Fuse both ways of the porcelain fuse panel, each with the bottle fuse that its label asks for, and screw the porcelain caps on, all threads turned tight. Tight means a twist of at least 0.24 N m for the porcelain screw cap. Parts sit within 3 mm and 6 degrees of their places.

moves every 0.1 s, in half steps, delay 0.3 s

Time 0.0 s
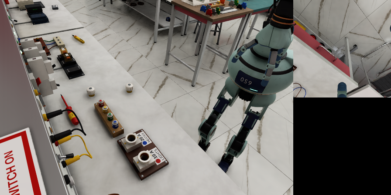C542 R598588392500600499577499436142t500418647i571541647m429541647e640479452

hold
B503498500
B511493500
B522485500
B532478500
B541473501
B547469501
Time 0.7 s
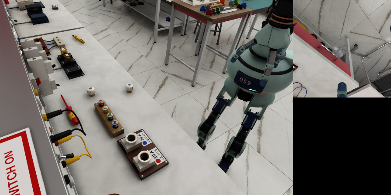C542 R593587391500600499576500436142t500418647i571541647m429541647e634479450

B549467500
B549467500
B546470500
B541473501
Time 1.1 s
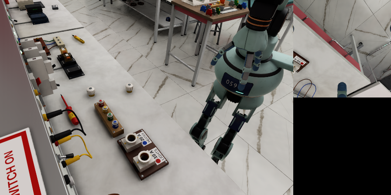C542 R570588384500600499577499436142t500418647i571541647m429541647e612479444

B534478500
B524484500
B513491500
hold
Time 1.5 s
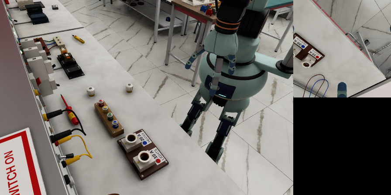C542 R549588377501600499577499436142t500418647i571541647m429541647e591479437

hold
hold
hold
hold
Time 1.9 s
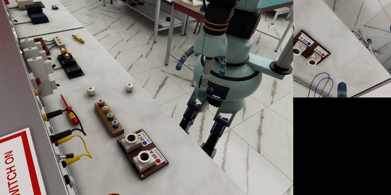C542 R545588377500600499577499436142t500418647i571541647m429541647e587479436

hold
hold
R492502502500504500500t500504500i496498500m504498500
R480504504502508500500t500512500i490494500m510494500
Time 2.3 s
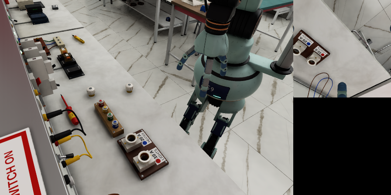C542 R545588377500600499577499436142t500418647i571541647m429541647e587479436

R466506508502512500500i490494500m510494500
R454508512500514502500t500510499i491495499m509495499
R440512514500516502500t500507500i491495500m509495500
R430514518500518500500t500506500i490495500m510495500
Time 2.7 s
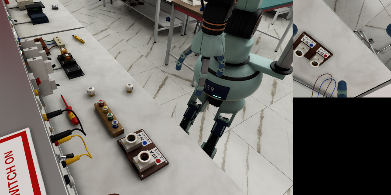C542 R541589378501600500573500432128t500428647i562536647m438536647e586480435

R424516518500518500500t500505500i490494500m510494500
R424516518500518502500t500506500i490494500m510494500
R424516518500516502500t500507500i490494500m510494500
R424516518500516502500t500508500i490494500m510494500
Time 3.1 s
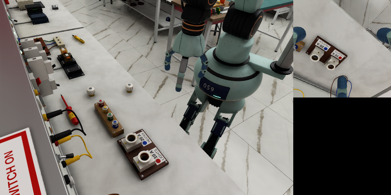C542 R527591381501600500564499423106t500436647i551530647m449530647e579482431

R424518518500518502500t500508500i490494500m510494500
R424518520500518502500t500509500i490494500m510494500
R424520520500516502500t500509500i490494500m510494500
R424520518500516502500t500509500i489494500m511494500
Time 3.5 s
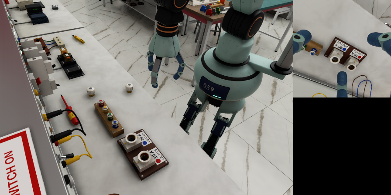C542 R510595385500600500553499415082t500445647i540523647m460523647e569486427

R426522518502518500500t500512500i489494500m511494500
R426522518502518500500t500512500i490494500m510494500
R428524518500516502500t500512500i495497500m505497500
R428526518500516502500t500512500i496498500m504498500
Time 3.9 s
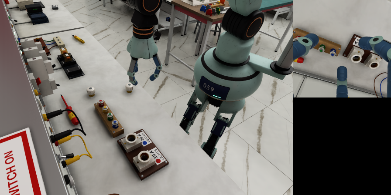C542 R494599390501600500542500409057t500456647i528516647m472516647e558491424

R426528518500518502500t500504500i498499499m502499499
R428528518500518502500t500509497i486492494m514492494
R430532518500518502500t500505500i499499500m501499500
R432536516500516502500t500511497i489494496m511494496
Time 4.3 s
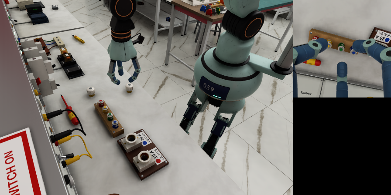C542 R478605394501600500530500405038t500470647i522513647m478513647e546499423

R438540514500516502500t500501502i506503503m494503503
R448542514500518502500t500499501
R462540508500518502500
R476536506500516502500t500499500
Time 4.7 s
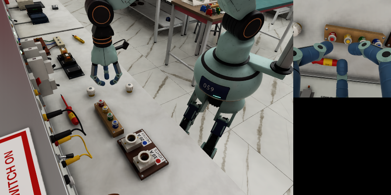C542 R463612397501600500517500402020t500479645i514508644m486508644e534510422

R488528504500512502500
R496520502500508502500
hold
hold
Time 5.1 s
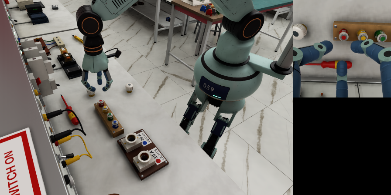C542 R457620399500600500506500400032t500476646i521512647m479512647e529516422

R500500500
hold
R500502500
R502510496
R502524492
R502542494
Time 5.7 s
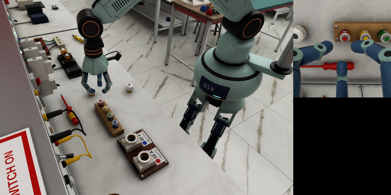C542 R457621399500600500504500400032t500476646i521512647m479512647e528517422

R502554496
R502552498
R500544498498500500500t500505500i495497500m505497500
R500532500t500510500
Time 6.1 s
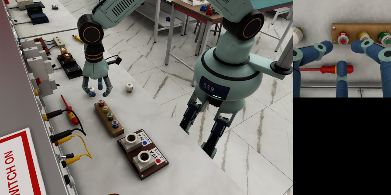C542 R457628398500600501504501400032t500476646i521512647m479512647e526521420

R500518500t500504500
R502508500t500505500i495497499m505497499
Rt500504498i493496497m507496497
Rt500513494i483490490m517490490
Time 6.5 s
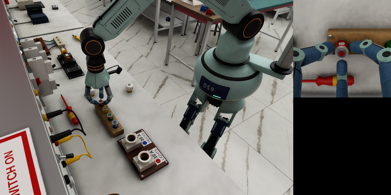C542 R457636398500600500504500400023t500482647i517510647m483510647e524524420

Rt500520489i474485482m526485482
Rt500522488i472485480m528485480
Rt500521488
hold
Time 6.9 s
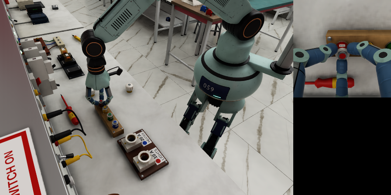C542 R457637398500600500504500400017t500484646i515508646m485508646e524524420

R500490500
R500478500
R500460500
R502446496
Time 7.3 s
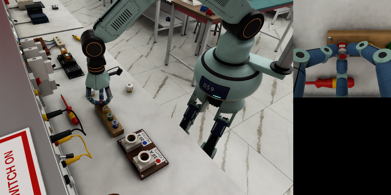C542 R457637398500600500504500400015t500485645i514507646m486508646e524524420

R516436476
R534438452
R548454432
R558470420
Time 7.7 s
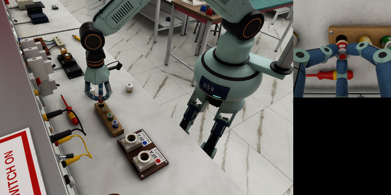C542 R458627397500600500504500400015t500485645i514507646m486508646e528518420

R562484414
R562492414
R562498414
R562500412
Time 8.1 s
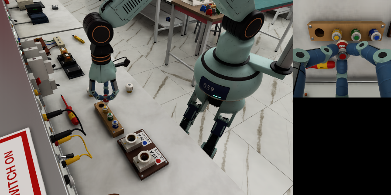C542 R469618381499600500504500400015t500485645i514507646m486508646e537512413

R564500412
R564500412
R564502412
R560504416
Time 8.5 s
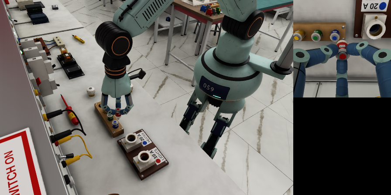C542 R482618362500600500504500400015t500485645i514507646m486508646e543512405

R554506426
R546508438
R532510458
R518508474
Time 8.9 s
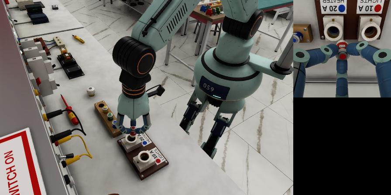C542 R495618343500600500504500400015t500485645i514508646m486508646e548514397

R508506490
hold
R500500500
hold
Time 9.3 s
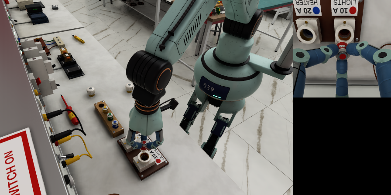C542 R501620335500600500504500400015t500485645i514507646m486508646e550516393

hold
R500504500
R502510500i472487481
R504518502
R502526502
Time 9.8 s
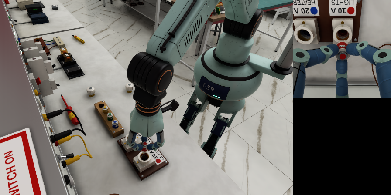C542 R501621335500600500504500400015t500485645i514507646m486508646e550516393

R500530500
R500530500
R502530500
R500530500
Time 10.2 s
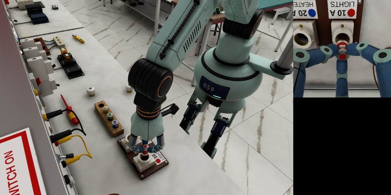C542 R502626335500600500504500400015t500485645i514508646m486508646e549519392

R500526500
R500522502
R500514500
R500508500
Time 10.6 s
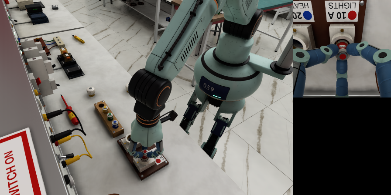C542 R502632335500600500504500400015t500485645i514508646m486508646e548522390

R500504500
hold
hold
Rt500510495i485492492m515492492
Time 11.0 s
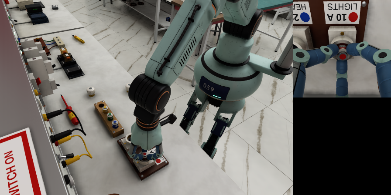C542 R502634335500600500504500400015t500485645i514508646m486508646e547523390

Rt500499500i499500500m501500500
Rt500498500i502501500m498501500
Rt500496500i503502500m497502500
Rt500494500i505504500m495504500
Rt500493500i506504500m494504500
Rt500495501i507504501m493504501
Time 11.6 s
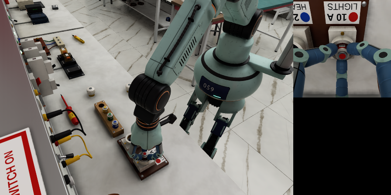C542 R502634335500600500504500400019t500483646i516508646m484508646e547523390

Ri506504501m494504501
Ri502502501
R500490500i499500500m500500501
R500478500i498499500m502499500
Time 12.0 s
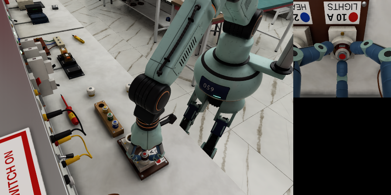C542 R502634335500600500504500400033t500476646i521512646m479512646e547523390

R492462508
R482448520
R466450542
R450462560
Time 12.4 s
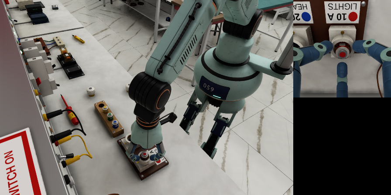C542 R502631336500600500504500400035t500475647i522513646m478513647e548520391

R442478572502500500500
R440492574
R438498574
R440500574
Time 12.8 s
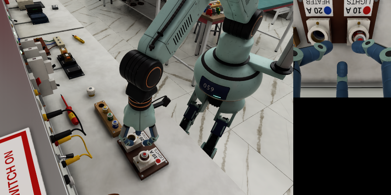C542 R494622346500600499504499400034t500476647i521513646m478513647e546515399

R448502566
R456506554
R468508538
R482508524
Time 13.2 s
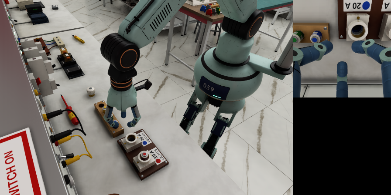C542 R481621362500600500504500400034t500476647i521513646m478513647e540514406

R492504512
R496502504
hold
hold
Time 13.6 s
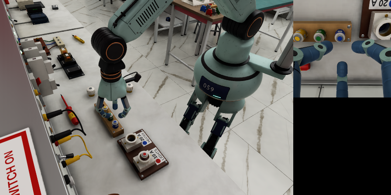C542 R475623370500600500504500400034t500476647i521513646m478513647e537515408

R502510500
R502522502
R502540502
R500550500
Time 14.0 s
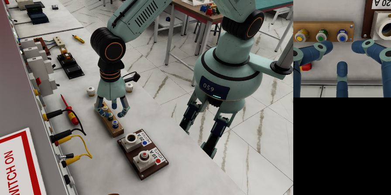C542 R474623370500600500504500400034t500476647i521513646m478513647e537516408

R500548500
R500538500t500505500i496497500m505497500
R502528500i492495500m509495500
R502516500t500505500i496497500m504497500
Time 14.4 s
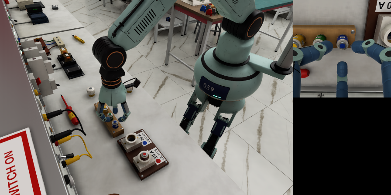C542 R475632370500600500504501400034t500476647i521513646m478513647e534520407

R500508500t500505500i496497500m505497500
Rt500503500i499499500m501499500
Rt500508496i489494494m512493494
Rt500516491i479488486m522487486
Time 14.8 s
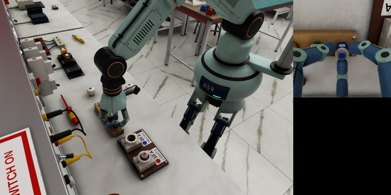C542 R475637370500600500504500400021t500481647i516509647m484509647e533522406

Rt500521487i473484480m528484479
hold
R500498500i474485482
R500490500t500514493i480489488m520488487
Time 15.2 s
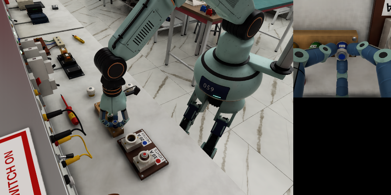C542 R475637370500600500504500400016t500484646i514508645m486508646e533522406

R500480500t500513493i481490489m519488488
R500464500
R502448498
R510434490
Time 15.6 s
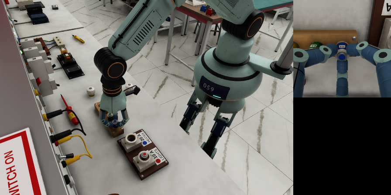C542 R475636370500600500504500400016t500484645i514508645m487508646e534521406

R522428476
R542446456
R556470440
R558492440500500498500
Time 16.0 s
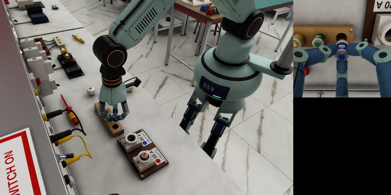C542 R476624368499600500504500400016t500483645i514508645m486508646e539514408

R548502450
R532510466
R518514482
R508510494
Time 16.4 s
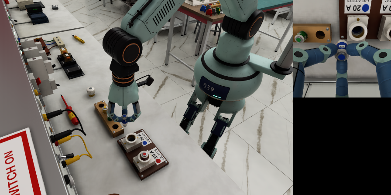C542 R488618356500600500504500400016t500483645i514508645m486508646e545512403

hold
R500500500
hold
hold
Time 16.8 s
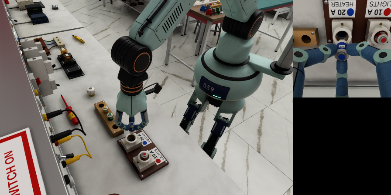C542 R491620353500600500504500400016t500483645i514508645m486508646e546512401

R498504500
R498510500
R500518500
R500526500
R500530500
R500530500
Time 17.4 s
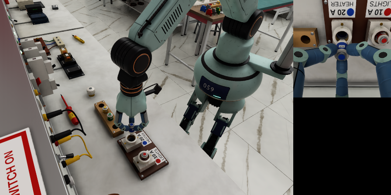C542 R491622353500600500504500400016t500483645i514508645m486508646e545514401

R500530500
R500530500
R502526500
R500520500
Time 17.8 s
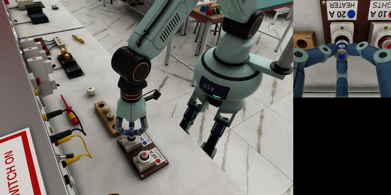C542 R491628353500600500504500400016t500483645i514508645m486508646e543517399

R500514500
R500508500
hold
hold
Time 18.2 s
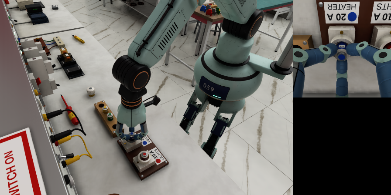C542 R491634353500600500504500400016t500483645i514508645m486508646e542519398

Rt500514493i482490489
hold
Rt500510495i486492492m515491491
Rt500504499i495497498m505497498
Rt500499500i501501500m499500500
Rt500497500i503502500m497502500
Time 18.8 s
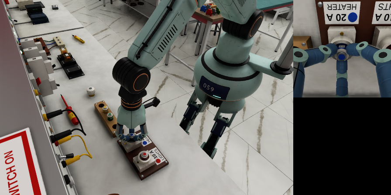C542 R491634353500600500504500400016t500483645i514507645m486508646e542519398

Rt500495500i504503500m496503500
hold
Rt500499500
hold
